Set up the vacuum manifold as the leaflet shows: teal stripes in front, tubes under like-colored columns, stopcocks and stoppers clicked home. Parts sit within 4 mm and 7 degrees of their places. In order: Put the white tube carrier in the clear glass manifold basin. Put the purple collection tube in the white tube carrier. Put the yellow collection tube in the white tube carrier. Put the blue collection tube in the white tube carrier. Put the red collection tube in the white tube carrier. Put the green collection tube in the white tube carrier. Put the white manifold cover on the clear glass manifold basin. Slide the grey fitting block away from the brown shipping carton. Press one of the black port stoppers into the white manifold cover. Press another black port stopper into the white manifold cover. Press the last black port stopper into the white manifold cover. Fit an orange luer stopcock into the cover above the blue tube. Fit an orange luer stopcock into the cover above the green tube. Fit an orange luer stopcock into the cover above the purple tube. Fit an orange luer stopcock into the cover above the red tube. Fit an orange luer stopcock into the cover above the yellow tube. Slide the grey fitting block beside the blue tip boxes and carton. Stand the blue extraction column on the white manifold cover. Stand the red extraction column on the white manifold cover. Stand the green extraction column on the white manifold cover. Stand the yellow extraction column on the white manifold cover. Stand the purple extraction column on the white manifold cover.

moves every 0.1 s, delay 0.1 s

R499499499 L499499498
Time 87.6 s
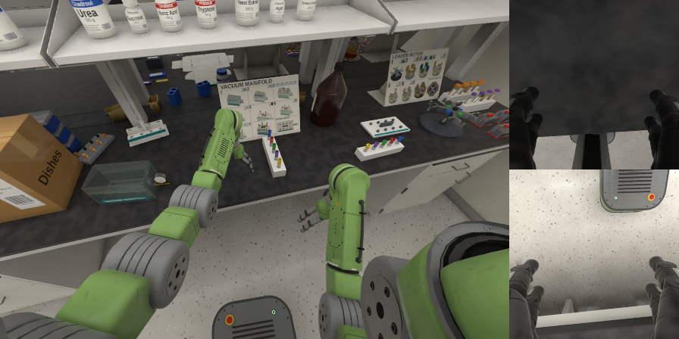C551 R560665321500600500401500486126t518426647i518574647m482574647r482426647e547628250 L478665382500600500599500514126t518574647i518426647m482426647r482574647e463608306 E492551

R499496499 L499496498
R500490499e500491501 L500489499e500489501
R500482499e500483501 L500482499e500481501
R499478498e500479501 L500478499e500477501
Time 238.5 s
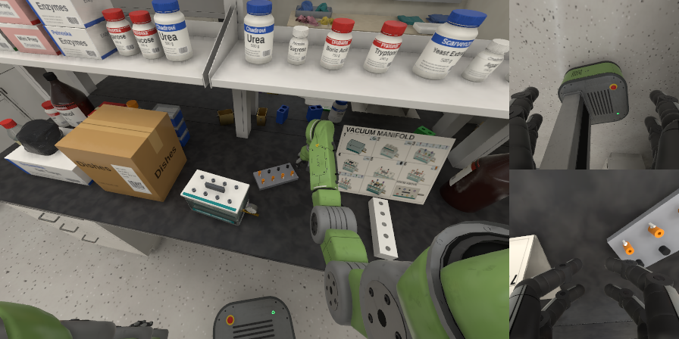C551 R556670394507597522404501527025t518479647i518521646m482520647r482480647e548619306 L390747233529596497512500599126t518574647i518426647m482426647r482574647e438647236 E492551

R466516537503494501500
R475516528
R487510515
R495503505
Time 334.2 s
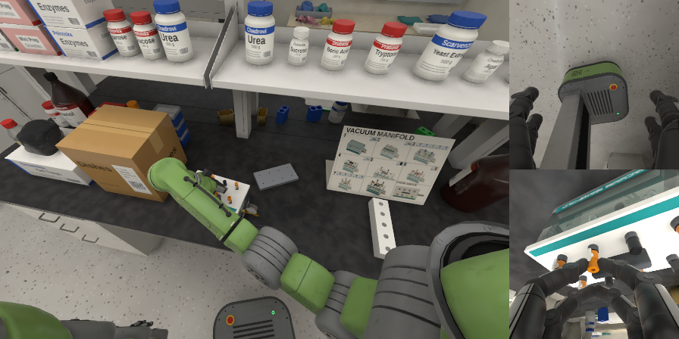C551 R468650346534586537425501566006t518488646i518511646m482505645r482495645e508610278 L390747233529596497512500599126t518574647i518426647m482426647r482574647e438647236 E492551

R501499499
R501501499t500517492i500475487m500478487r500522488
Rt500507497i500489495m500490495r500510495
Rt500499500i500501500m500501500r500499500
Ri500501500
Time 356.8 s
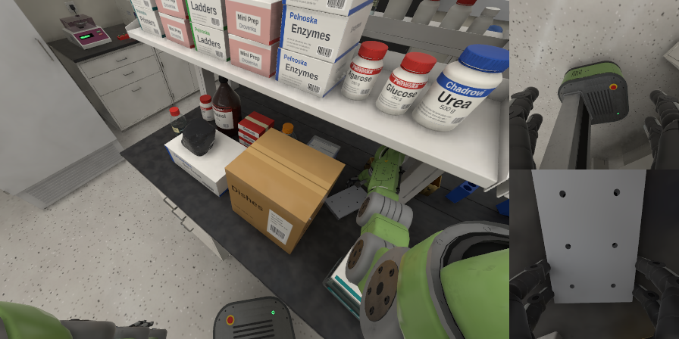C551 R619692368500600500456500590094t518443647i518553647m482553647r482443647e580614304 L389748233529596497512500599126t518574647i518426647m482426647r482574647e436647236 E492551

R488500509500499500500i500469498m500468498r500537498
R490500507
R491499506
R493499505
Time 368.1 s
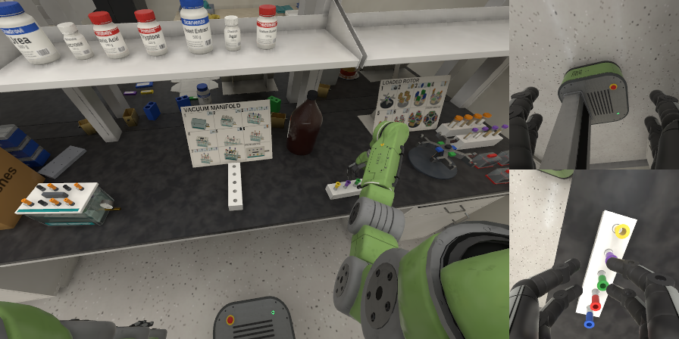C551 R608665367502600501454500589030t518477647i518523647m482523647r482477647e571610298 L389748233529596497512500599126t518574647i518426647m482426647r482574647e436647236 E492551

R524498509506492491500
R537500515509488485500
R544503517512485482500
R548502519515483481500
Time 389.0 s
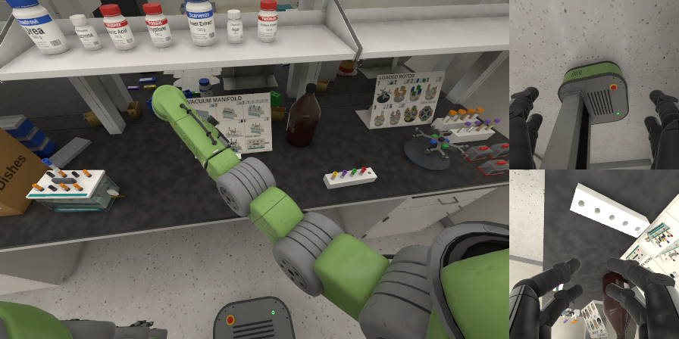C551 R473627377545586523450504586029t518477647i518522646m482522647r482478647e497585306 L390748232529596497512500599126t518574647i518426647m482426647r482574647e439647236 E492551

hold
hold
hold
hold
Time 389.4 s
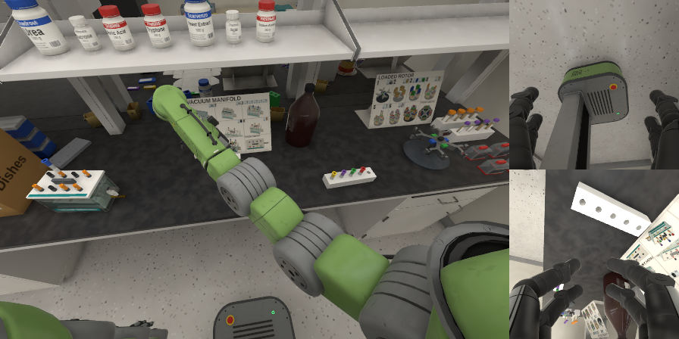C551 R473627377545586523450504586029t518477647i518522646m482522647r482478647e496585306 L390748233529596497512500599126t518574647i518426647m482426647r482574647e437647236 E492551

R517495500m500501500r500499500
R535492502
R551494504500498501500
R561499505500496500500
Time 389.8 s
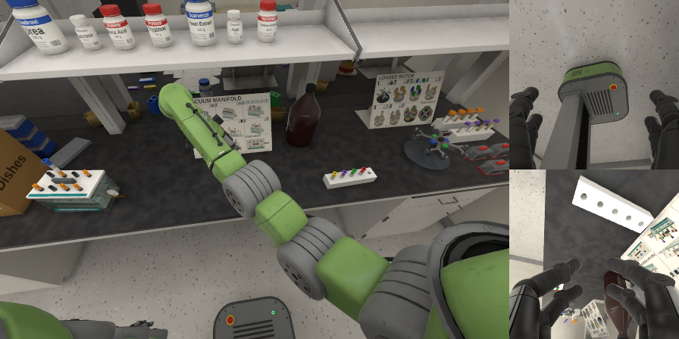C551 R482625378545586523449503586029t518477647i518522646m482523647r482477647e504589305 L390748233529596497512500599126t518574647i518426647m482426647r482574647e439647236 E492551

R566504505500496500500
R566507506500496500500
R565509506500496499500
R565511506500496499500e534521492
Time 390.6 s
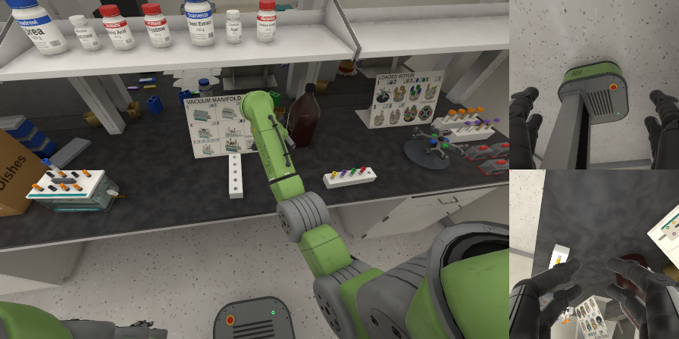C551 R537632384540587530438502579029t518477647i518522646m482523647r482477647e533607297 L390747233529596497512500599126t518574647i518426647m482426647r482574647e438647236 E492551

R564515506500496500500e527516495
R563515506500496500500
R563516505501496500500
R563516505501496500500
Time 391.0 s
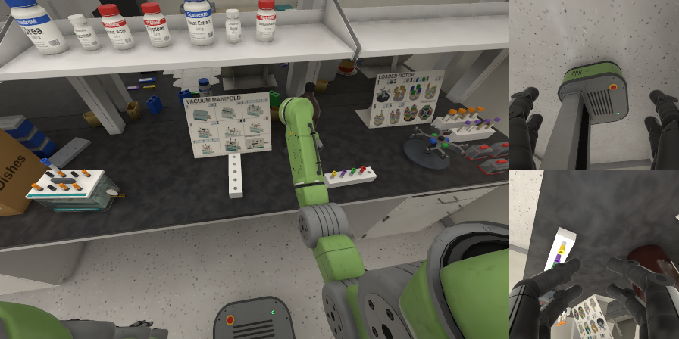C551 R560638387538587531434502575029t518477647i518522646m482523647r482477647e544613296 L390747233529596497512500599126t518574647i518426647m482426647r482574647e437647236 E492551

R563518505501496500500
R563518506501496499500
R562519505501496500500
R562519505501496500500
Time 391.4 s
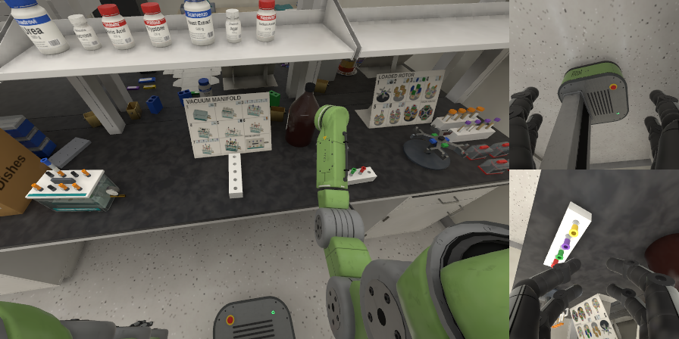C551 R586646389536587534430501571029t518477647i518522646m482523647r482477647e555617296 L390747233529596497512500599126t518574647i518426647m482426647r482574647e437648236 E492551

R561520505501497500500
R560522506501497500500
R558524506501497500500
R555526505501497500500
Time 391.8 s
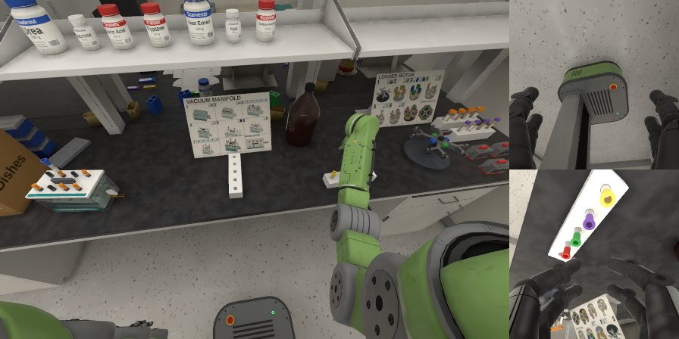C551 R614656393533587536426500568029t518477647i518522646m482523647r482477647e566617299 L389747233529596497512500599126t518574647i518426647m482426647r482574647e437648236 E492551

R546525503
R534522502e517493506
R518513501
hold
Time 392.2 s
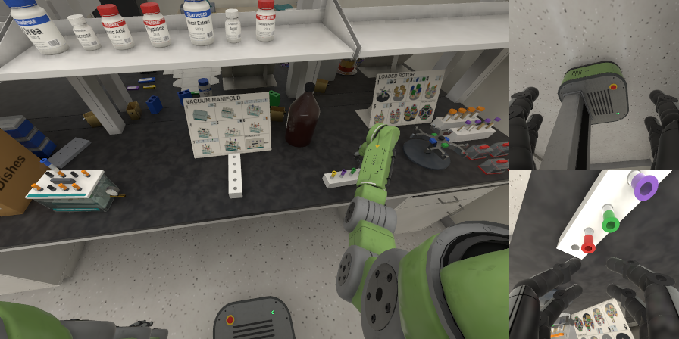C551 R628665394533587537425500567029t518477647i518522646m482523647r482477647e573615302 L389747232529596497512500599126t518574647i518426647m482426647r482574647e436647236 E492551

hold
hold
hold
hold
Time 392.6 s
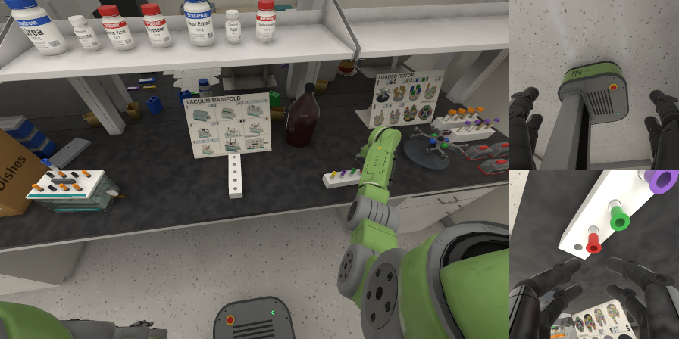C551 R629666394533587537425500567029t518477647i518522646m482523647r482477647e573615302 L390748233529596497512500599126t518574647i518426647m482426647r482574647e437647236 E492551

R500499500
R499498500
hold
R499498499
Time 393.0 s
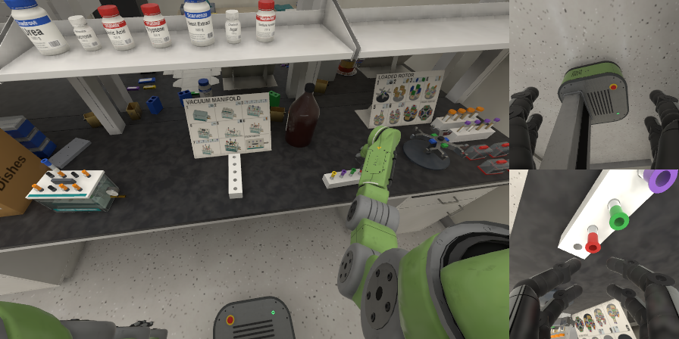C551 R628665394533587537425500567029t518477647i518522646m482523647r482477647e573615302 L389747233529596497512500599126t518574647i518426647m482426647r482574647e437647236 E492551

R499498499
hold
R500502499
R500511498
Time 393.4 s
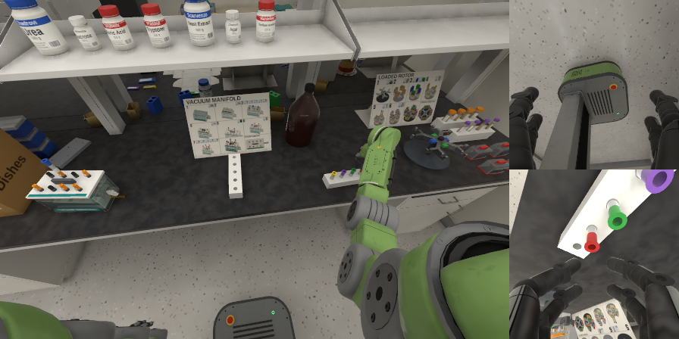C551 R628665394533587537425500567029t518477647i518522646m482523647r482477647e573615302 L389747233529596497512500599126t518574647i518426647m482426647r482574647e437647236 E492551

R500520497500501499500
R500522497
R500518498t500504500i500497501m500496500r500504500
R500512499501500500500t500506500i500496501m500494500r500506500
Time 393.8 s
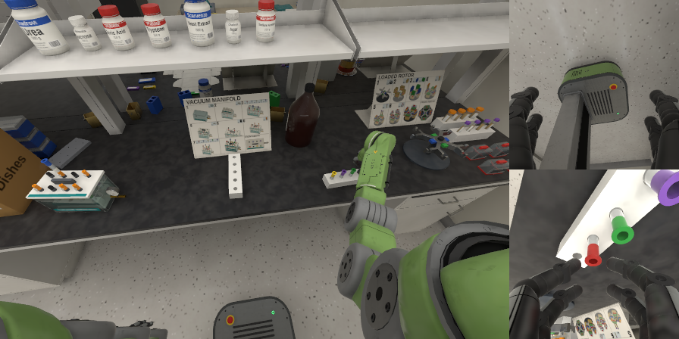C551 R628673394534587537426501567029t518478647i518522646m482523647r482477647e573617301 L389747233529596497512500599126t518574647i518426647m482426647r482574647e437647236 E492551

R500507499t500506500i500495500r500506500
Rt500506500i500494500m500494500r500506500
Rt500506500i500494500m500494500r500506500
Rt500506500i500494500m500494500r500506500
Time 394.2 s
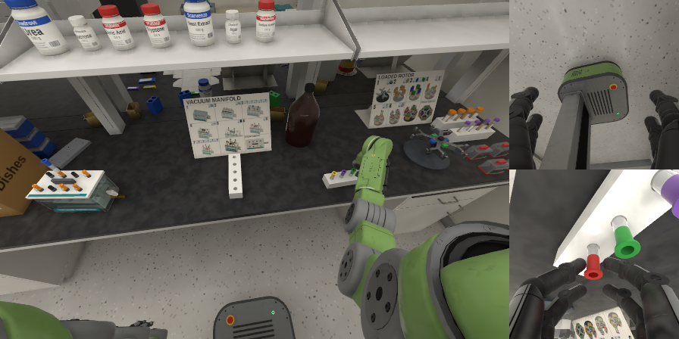C551 R629676394534586537426500567015t518485647i518517647m482516647r482484647e573618301 L389747233529596497512500599126t518574647i518426647m482426647r482574647e437647236 E492551

Rt500501500i500498500m500494500r500506500
Ri500499499m500494500r500506500
Rt500500499m500494500r500506500
Rm500494500r500506500
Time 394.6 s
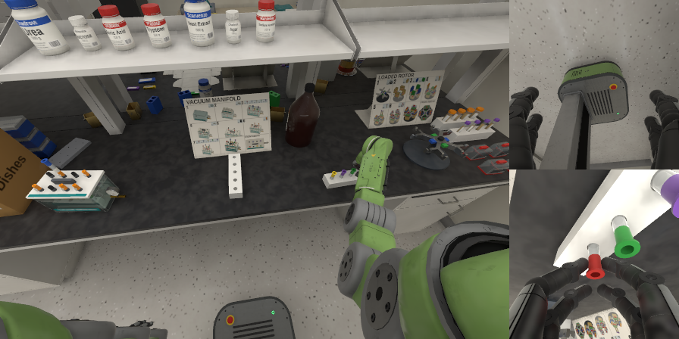C551 R629676394534586537426500567013t518486647i518516647m482508647r482492647e573618301 L389747233529596497512500599126t518574647i518426647m482426647r482574647e437647236 E492551

Rt500506497i500492497m500495497r500505497
Rt500510496i500486495m500490494r500510494
Rt500514495i500480492m500485491r500515491
R500496499t500513495
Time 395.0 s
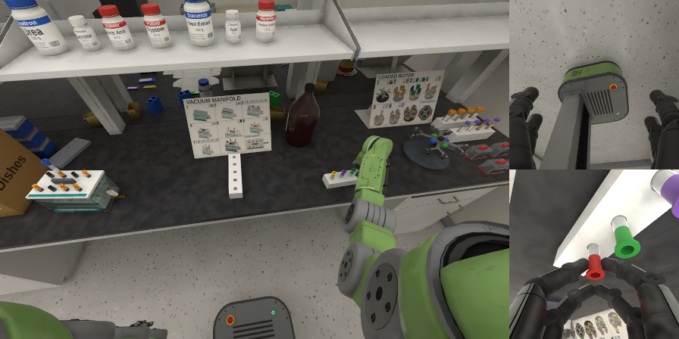C551 R629676394534586537426500567010t518488646i518514647m482506646r482494646e573618301 L389747233529596497512500599126t518574647i518426647m482426647r482574647e437647236 E492551

R500491499
R500484499
R500480499
R500477499
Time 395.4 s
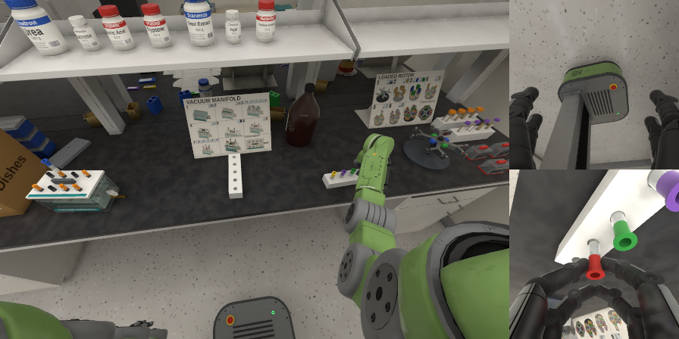C551 R628671394534586537426500567010t518488647i518514647m482506645r482495646e573617301 L389747233529596497512500599126t518574647i518426647m482426647r482574647e437647236 E492551

R500478499
R500485499
hold
hold
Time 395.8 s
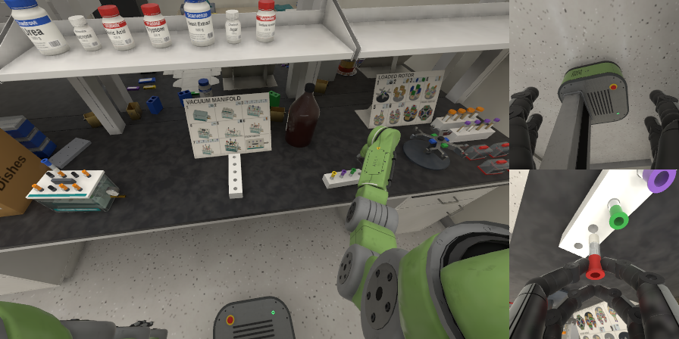C551 R629665394534586537426500567010t518488647i518514647m482506645r482495646e573616301 L389748233529596497512500599126t518574647i518426647m482426647r482574647e437647236 E492551

R499497499
R495485497
R488471495
R473464492500501500500
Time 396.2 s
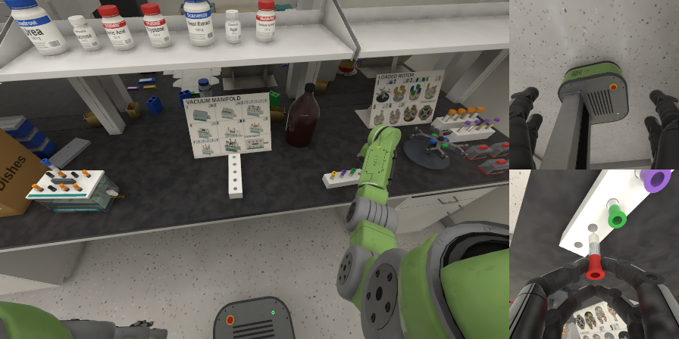C551 R627661393534586537426500567010t518488647i518514647m482506645r482495646e571615300 L389747232529596497512500599126t518574647i518426647m482426647r482574647e437647236 E492551

R458463489
R448467486499502500500
R443471486499502501500
R441476486499502501500
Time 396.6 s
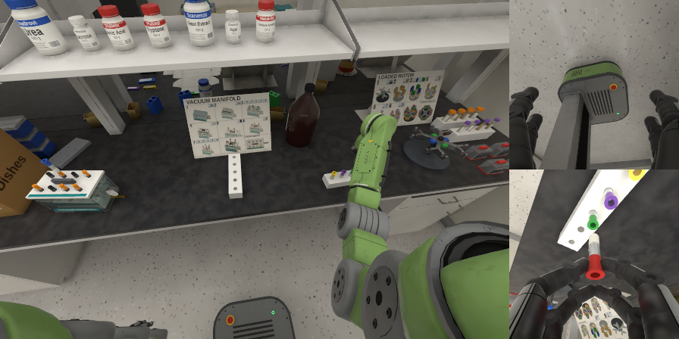C551 R610646389535586537427500568010t518488647i518514647m482506645r482495646e562617296 L389747233529596497512500599126t518574647i518426647m482426647r482574647e437647236 E492551

R440480485499502501500
R440484484499502500500
R442486484500502500500
R450490486
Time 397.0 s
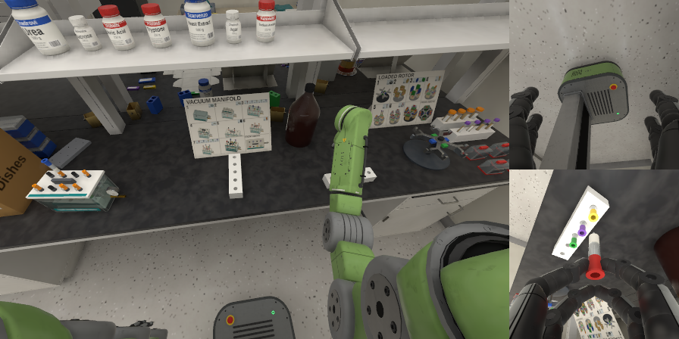C551 R585639383536586536429500570010t518488647i518514647m482506645r482495646e552618291 L389748233529596497512500599126t518574647i518426647m482426647r482574647e437647236 E492551

R460495488499501501500e485496492
R477499493
R492500497
hold
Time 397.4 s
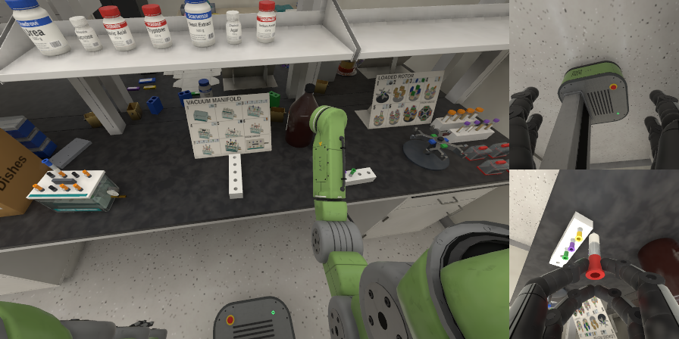C551 R572637380536586536430500571010t518488647i518514647m482506645r482495646e548617288 L390748233529596497512500599126t518574647i518426647m482426647r482574647e437647236 E492551

hold
hold
hold
R501499498
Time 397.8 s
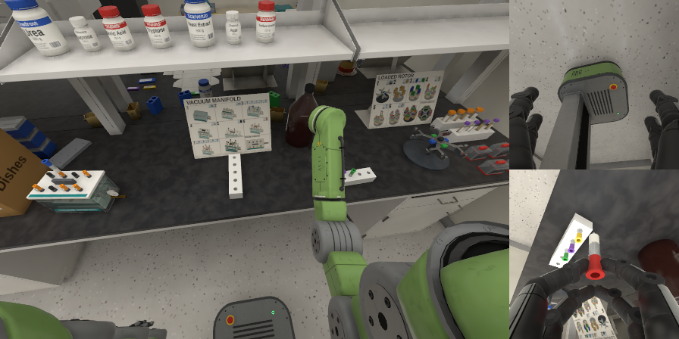C551 R571637380536587535429500571010t518488647i518514647m482506645r482495646e548617288 L389748233529596497512500599126t518574647i518426647m482426647r482574647e437647236 E492551

hold
hold
R501499499
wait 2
B501502501
B503506503
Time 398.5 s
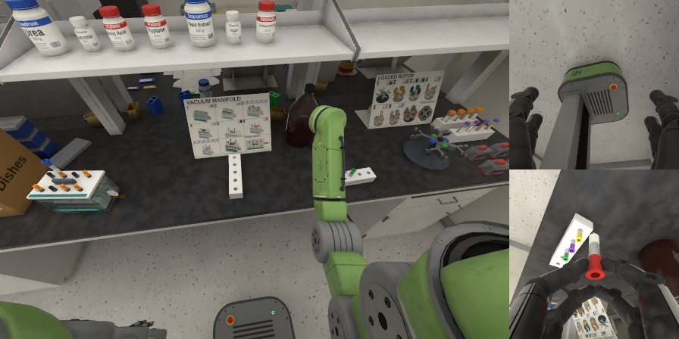C551 R571637379536587535429500571010t518488647i518514647m482506645r482495646e548617288 L389748233529596497512500599126t518574647i518426647m482426647r482574647e436647236 E492551

B505514506
B508522509
B511530512
B514536515
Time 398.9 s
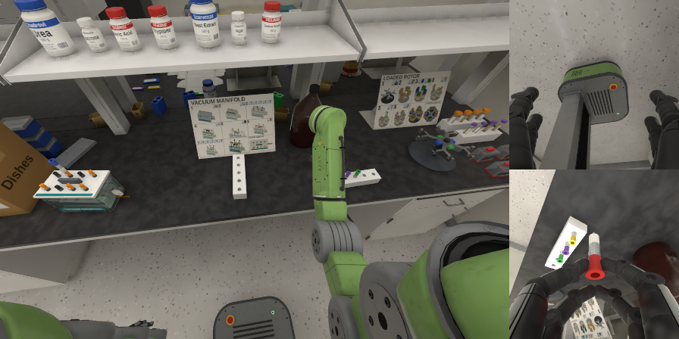C551 R571637380535587535429500571010t518488647i518514647m482506645r482495646e544617289 L388748233529596497512500599126t518574647i518426647m482426647r482574647e432647237 E492551

B516543518
B518548521
B520553523
B521557524
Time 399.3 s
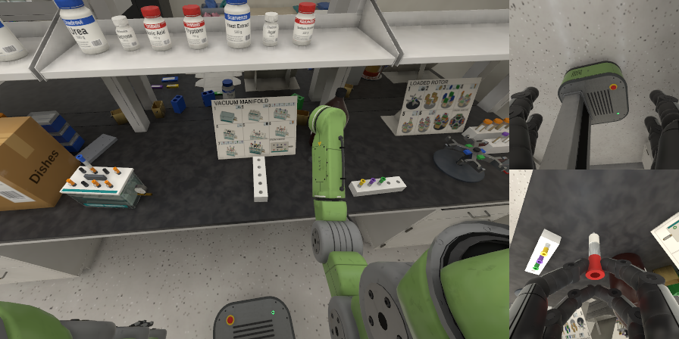C551 R571637379535587535429500571010t518488647i518514647m482506645r482495646e544617289 L389748233529596497512500599126t518574647i518426647m482426647r482574647e433647236 E492551

B523562525
B524564527
B524566528
B524567528
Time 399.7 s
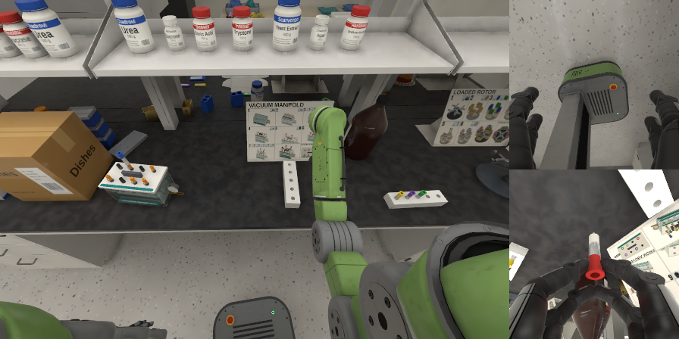C551 R571637379535587535429500571010t518488647i518514647m482506645r482495646e543617289 L389748233529596497512500599126t518574647i518426647m482426647r482574647e432647236 E492551

B524567528
B524565528
B523563527
B523561526
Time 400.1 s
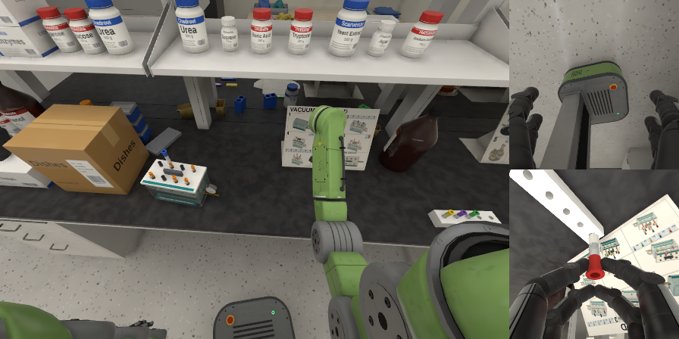C551 R572637379536586535430500571010t518488647i518514647m482506645r482495646e545617289 L390748232529596497512500599126t518574647i518426647m482426647r482574647e434647236 E492551

B521557524
B520553522
B518547520
B516541517
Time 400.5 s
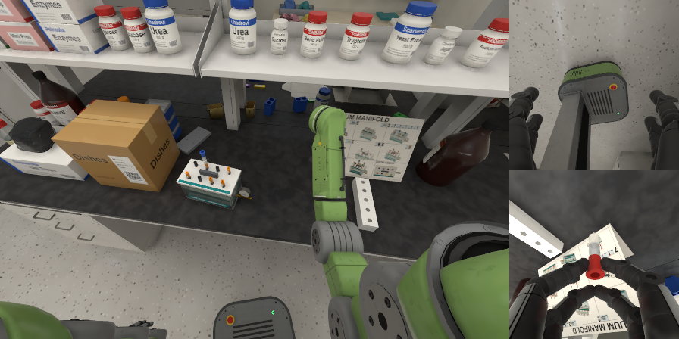C551 R572637379536586535430500571010t518488647i518514647m482506645r482495646e549617288 L390748232529596497512500599126t518574647i518426647m482426647r482574647e438647236 E492551

B513535515
B510528512
B508521509
B505513505
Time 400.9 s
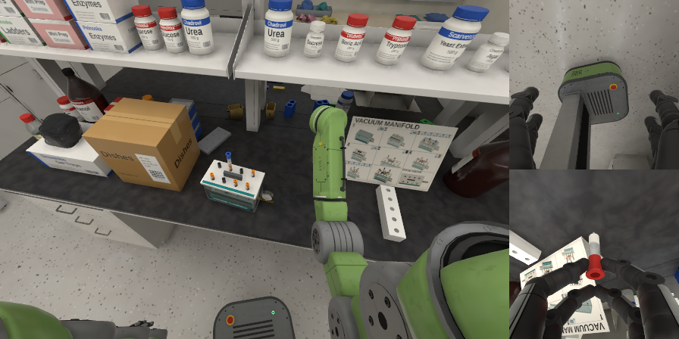C551 R572637379536586535430500571010t518488647i518514647m482506645r482495646e548617288 L391748232529596497512500599126t518574647i518426647m482426647r482574647e437647236 E492551

hold
hold
hold
hold
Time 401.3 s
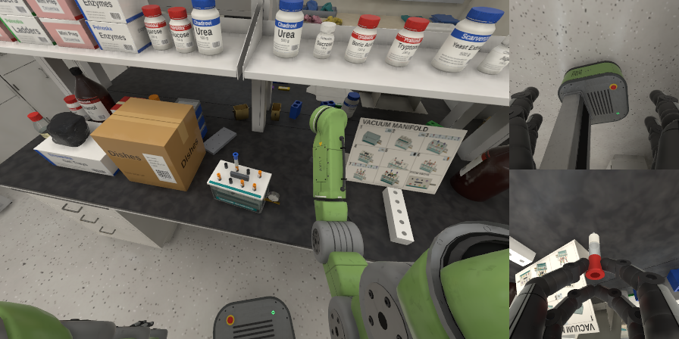C551 R572637379536586535430500571010t518488647i518514647m482506645r482495646e549617288 L390748233529596497512500599126t518574647i518426647m482426647r482574647e438647236 E492551

hold
hold
R484491498
R470484496500501500500
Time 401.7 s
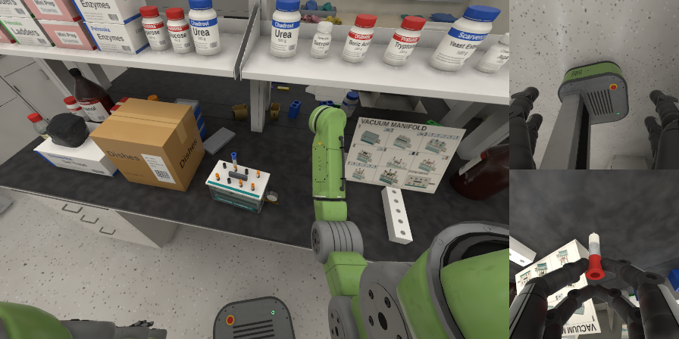C551 R571637379536587535430500571010t518488647i518514647m482506645r482495646e547617288 L390748233529596497512500599126t518574647i518426647m482426647r482574647e437647236 E492551

R456483494500503500500
R447485493500504500500
R440487493500505500500
R438489493500505501500
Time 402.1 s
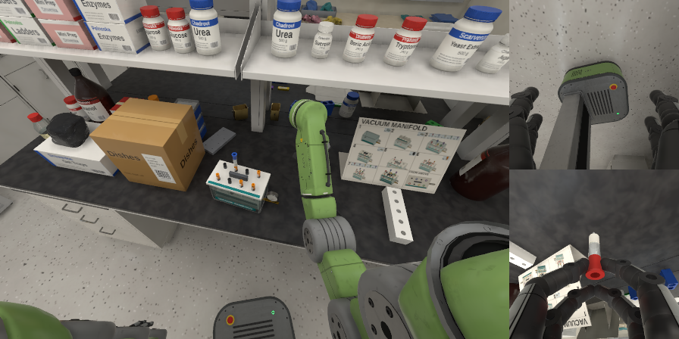C551 R551630377537586534432500574010t518488647i518514647m482506645r482495646e539613290 L389748233529596497512500599126t518574647i518426647m482426647r482574647e437647236 E492551

R438491493500505501500
R438492492500504500500
R438493491500504500500
R438494491500505501500e470480506
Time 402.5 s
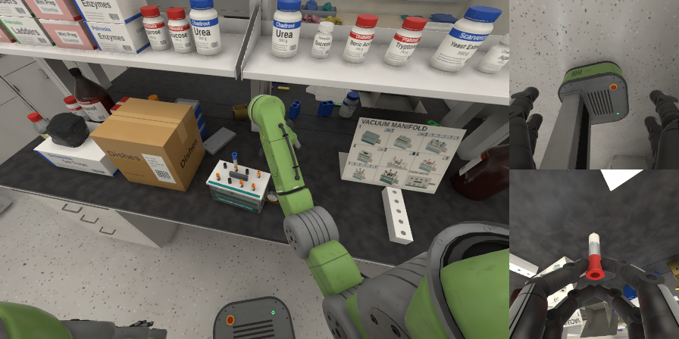C551 R525627375540586532438500578010t518488647i518514647m482506645r482495646e527607292 L390748233529596496512500599126t518574647i518426647m482426647r482574647e437647236 E492551

R438495492500505501500e468479507
R438496492501504501500e466480508
R437498492501504501500
R438499491500504501500
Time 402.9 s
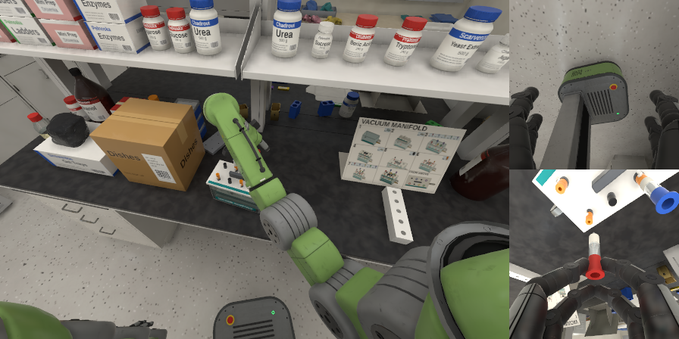C551 R499625372542586529444500583010t518488647i518514647m482506645r482495646e513598295 L390748233529596497512500599126t518574647i518426647m482426647r482574647e437647236 E492551

R439502491500504501500e463479509
R442505492500503501500e464479507
R451509493501502501500
R463511494
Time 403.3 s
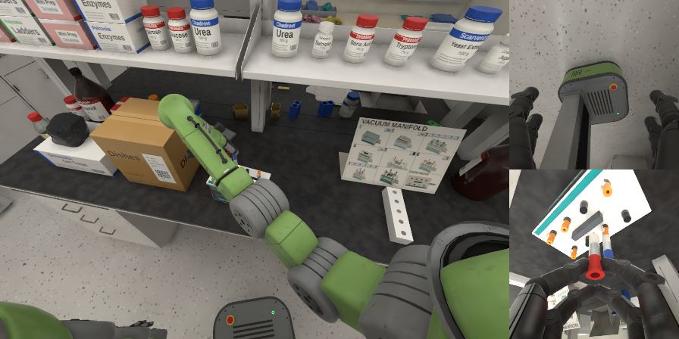C551 R474626368544586526449500586010t518488647i518514647m482506645r482495646e498589299 L390748233529596497512500599126t518574647i518426647m482426647r482574647e438647236 E492551

R481508496
R496503499500499502500
hold
hold
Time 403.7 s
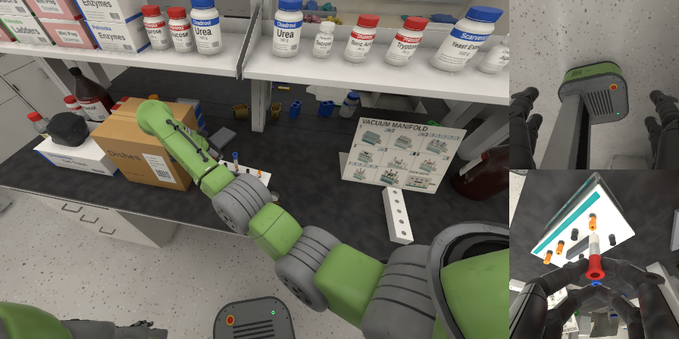C551 R466629367544586527449499586010t518488647i518514647m482506645r482495646e495590299 L390748233529596497512500599126t518574647i518426647m482426647r482574647e438647236 E492551

R502499499
hold
R501501499
R502505499
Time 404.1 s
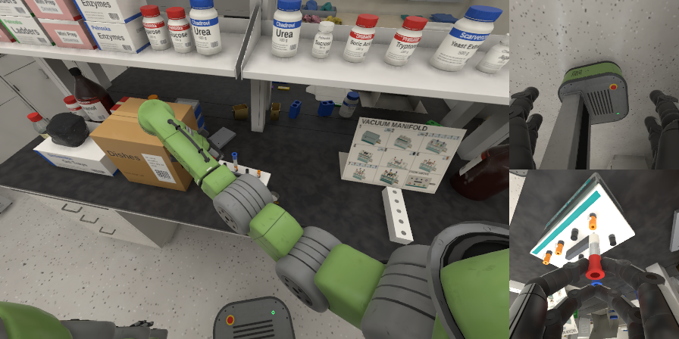C551 R466629367543586527449499586010t518488647i518514647m482506645r482495646e495590299 L390748233529596497512500599126t518574647i518426647m482426647r482574647e438647236 E492551

R503507499
R503508499
R503506499
hold
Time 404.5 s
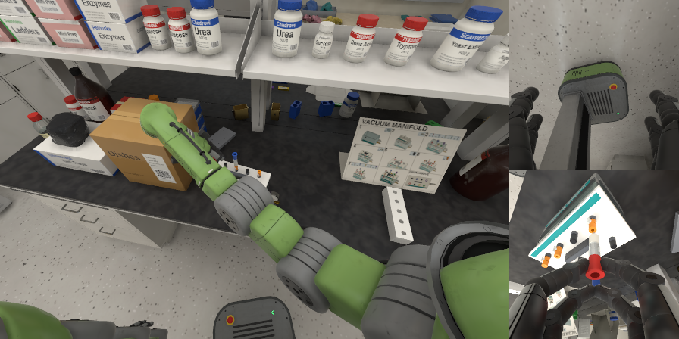C551 R466632367543586527449499586010t518488647i518514647m482506645r482495646e495592299 L390748233529596497512500599126t518574647i518426647m482426647r482574647e438647236 E492551

hold
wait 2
R502500498
hold
R502501499
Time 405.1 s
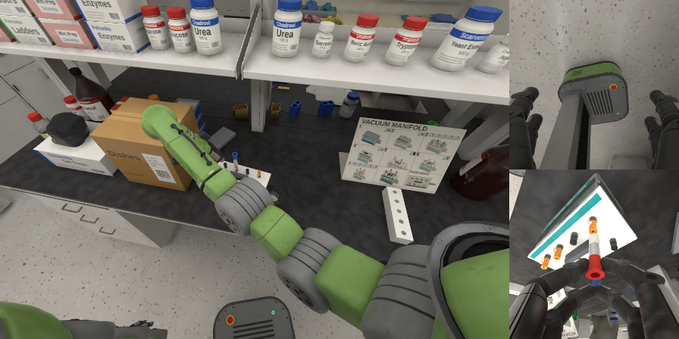C551 R467633367543586527449499586010t518488647i518514647m482506645r482495646e496593299 L390748233529596497512500599126t518574647i518426647m482426647r482574647e438647236 E492551

R502500499
hold
hold
R501499499500501500500
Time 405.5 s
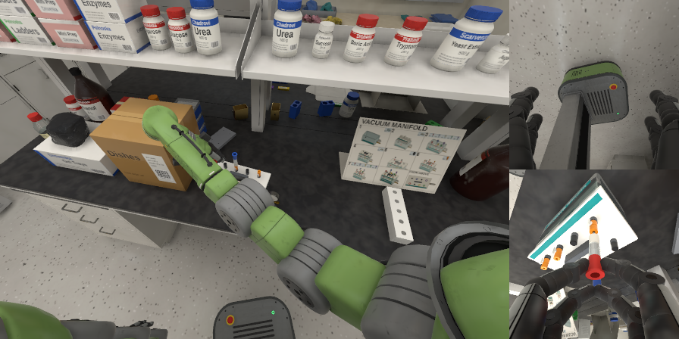C551 R467633367543586527449499586010t518488647i518514647m482506645r482495646e496593299 L390748233529596497512500599126t518574647i518426647m482426647r482574647e438647236 E492551

hold
R502500498
R502502498
R502503499
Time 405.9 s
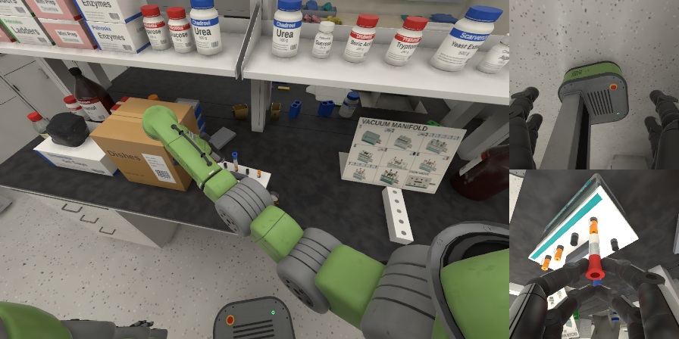C551 R467634367543586526449499586010t518488647i518514647m482506645r482495646e496593299 L390748233529596497512500599126t518574647i518426647m482426647r482574647e438647236 E492551

R501504499
R501505499
R501506498
hold
